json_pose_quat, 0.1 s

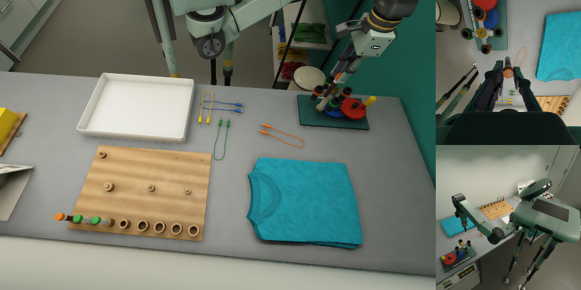R 578 299 293, 0 0 -100, 90 -43 0, 19. Base. Camera 875 -183 720, -42 14 -90, 33 95 0
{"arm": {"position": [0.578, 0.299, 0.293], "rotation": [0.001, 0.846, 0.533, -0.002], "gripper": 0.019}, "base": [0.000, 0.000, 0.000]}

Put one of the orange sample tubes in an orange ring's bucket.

{"arm": {"position": [0.566, 0.365, 0.293], "rotation": [-0.003, 0.846, 0.533, 0.000], "gripper": 0.016}}
